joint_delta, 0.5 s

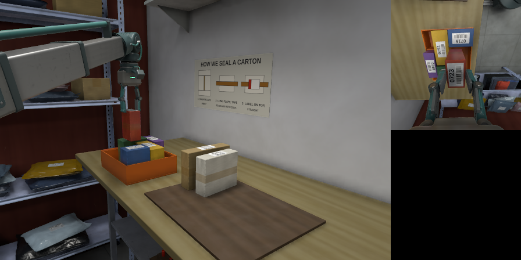R joints -41 104 196 198 0 -104 -49, 675 544 1099, 0 0 -100, -100 -1 0, 42. Torso joints 629. Base. Camera 283 -345 1203, 60 77 -19, 79 -61 1

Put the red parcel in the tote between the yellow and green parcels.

R499480497497496517501497
